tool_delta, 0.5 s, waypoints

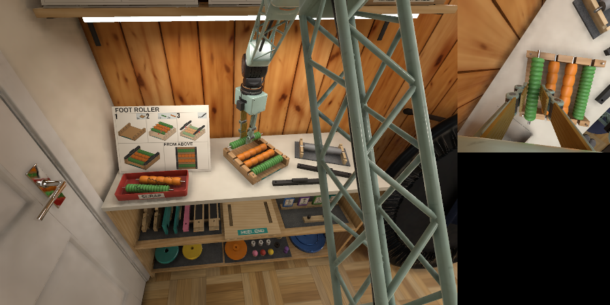R 85 567 792, -3 100 4, 56 5 -83, 34. Base. Head -5 40. Camera 665, 0 64 77, 100 0 0

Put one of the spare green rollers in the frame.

R500502534501501500466 B500500500 E499500
